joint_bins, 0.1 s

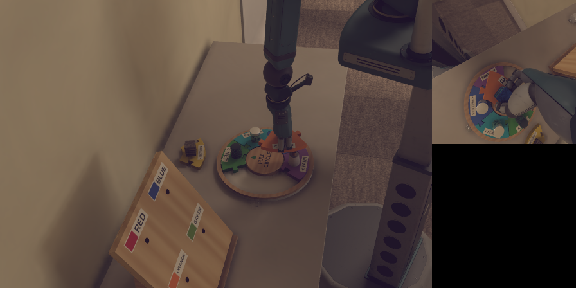R joints -59 52 123 5 -64, 250 270 1014, 32 -51 -80, -43 67 -60, 24, tips 15 36 122, 23 73 95, 4 76 100. Torso joints 935. Base. Camera -274 1238 2039, 45 -56 -70, -83 -55 -9

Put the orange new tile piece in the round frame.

120 131 117 136 122 24 128 128 128 128 128 128 128 128 128 128 128 128 128
